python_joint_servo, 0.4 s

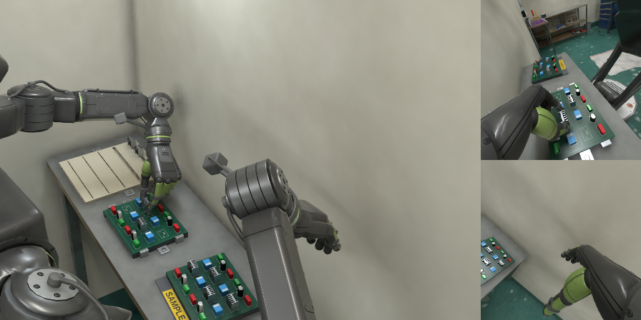R joints 65 67 -38 132 -111 98 -127, 411 -270 309, 0 0 -100, 100 0 0, 96, tips 15 -12 123, 21 106 124, 4 106 125, -13 107 122, -28 104 102. L joints 68 32 -79 48 116 -92 -79, 480 223 57, -37 6 -93, 14 99 1, 9, tips 15 -30 124, 15 -63 125, 6 -45 63, -10 -42 56, -22 -42 51. Torso joints 451. Base. Camera -88 -646 940, 57 57 -59, 73 -68 6
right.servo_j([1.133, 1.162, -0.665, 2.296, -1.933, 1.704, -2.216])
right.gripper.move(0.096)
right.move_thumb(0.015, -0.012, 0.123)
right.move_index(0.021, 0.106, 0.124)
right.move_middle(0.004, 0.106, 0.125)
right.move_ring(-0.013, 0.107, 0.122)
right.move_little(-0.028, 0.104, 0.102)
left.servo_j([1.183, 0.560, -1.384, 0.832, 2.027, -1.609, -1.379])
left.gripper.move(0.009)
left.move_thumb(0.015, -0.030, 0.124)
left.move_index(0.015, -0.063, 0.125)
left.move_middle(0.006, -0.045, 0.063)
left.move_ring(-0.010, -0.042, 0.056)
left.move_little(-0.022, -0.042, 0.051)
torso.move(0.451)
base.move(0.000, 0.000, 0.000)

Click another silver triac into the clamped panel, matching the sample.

left.servo_j([1.176, 0.549, -1.385, 0.815, 2.021, -1.611, -1.395])
left.gripper.move(0.000)
left.move_thumb(0.016, -0.046, 0.119)
left.move_index(0.018, -0.047, 0.120)
left.move_ring(-0.010, -0.043, 0.056)
